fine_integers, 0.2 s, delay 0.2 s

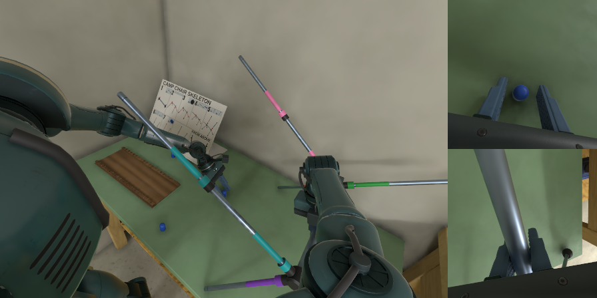R 607 -107 175, 13 -30 -94, 40 -86 33, 18. L 523 236 23, 35 -52 -78, -83 -56 0, 42. Base. Camera 206 -227 677, 42 67 -61, 87 -48 8
60698,-10698,17533,27448,6056,959,1828,52277,23575,2334,23891,-12704,8405,4162,0,0,0

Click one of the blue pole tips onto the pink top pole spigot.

60597,-10702,16738,27457,6063,905,16,52385,23497,2220,23927,-12729,8381,46,1,2,2
